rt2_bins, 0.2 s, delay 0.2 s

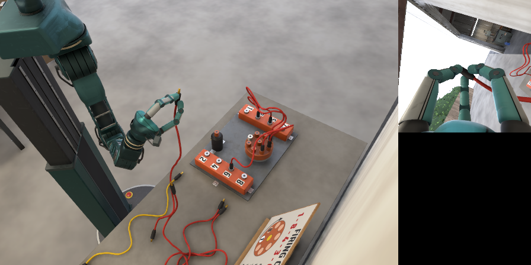R 375 -136 550, 79 53 31, 11 37 -92, 15, tips 0 -14 154, 14 8 151, -15 8 152. Base. Camera 455 -794 1180, -2 64 -77, 100 -6 -8

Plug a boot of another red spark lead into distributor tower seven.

0 128 128 128 128 128 128 255 128 128 128 128 128 128 128 128 128 128 128 128
